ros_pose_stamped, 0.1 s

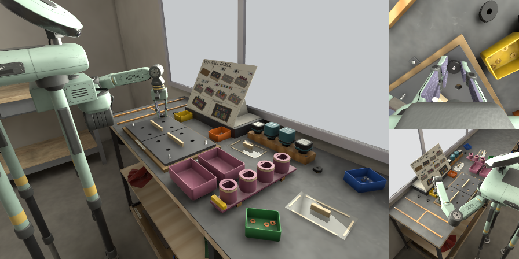R 590 153 47, 0 0 -100, 82 -57 0, 27. Base. Camera 77 -1019 514, 48 77 -42, 83 -55 -7
pose: {position: {x: 0.5901, y: 0.1535, z: 0.0469}, orientation: {x: -0.885, y: -0.466, z: -0.002, w: 0.001}}
gripper: {position: 0.0273}
base: {forward: 0.0000, left: 0.0000, turn_left: 0.000}

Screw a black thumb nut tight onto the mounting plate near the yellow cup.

pose: {position: {x: 0.5902, y: 0.1514, z: 0.0469}, orientation: {x: -0.959, y: -0.284, z: -0.002, w: 0.000}}
gripper: {position: 0.0177}
base: {forward: -0.0001, left: 0.0000, turn_left: 0.000}
